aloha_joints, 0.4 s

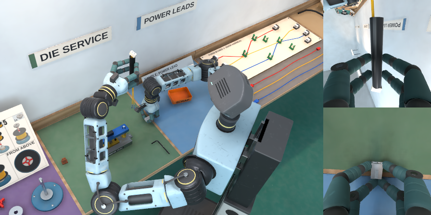R joints 55 48 -68 113 68 -94 82, 421 -170 15, 0 0 -100, 93 -38 -1, 16, tips 19 -16 130, 19 16 131, -19 7 130, -19 -4 130. L joints 66 34 -28 106 121 -58 -116, 431 5 486, -1 -100 0, 100 -1 0, 16, tips 19 16 131, 19 -17 131, -19 -17 131, -19 16 131. Torso joints 644. Base. Camera 15 743 1284, 23 -60 -76, -89 -45 9
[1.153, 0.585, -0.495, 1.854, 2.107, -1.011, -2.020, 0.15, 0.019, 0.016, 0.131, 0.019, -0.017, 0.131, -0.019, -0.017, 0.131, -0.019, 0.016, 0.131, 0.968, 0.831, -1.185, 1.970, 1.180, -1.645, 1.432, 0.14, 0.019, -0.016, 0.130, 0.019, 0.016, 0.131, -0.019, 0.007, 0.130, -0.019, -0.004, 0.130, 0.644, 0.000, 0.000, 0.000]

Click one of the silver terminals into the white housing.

[1.153, 0.585, -0.495, 1.854, 2.107, -1.011, -2.020, 0.01, 0.019, 0.013, 0.130, 0.019, -0.011, 0.129, -0.019, -0.011, 0.129, -0.019, 0.010, 0.128, 1.023, 0.838, -1.119, 2.001, 1.278, -1.717, 1.427, 0.01, 0.019, -0.006, 0.127, 0.019, 0.002, 0.125, -0.019, -0.007, 0.123, -0.019, 0.009, 0.123, 0.644, 0.000, 0.000, 0.000]
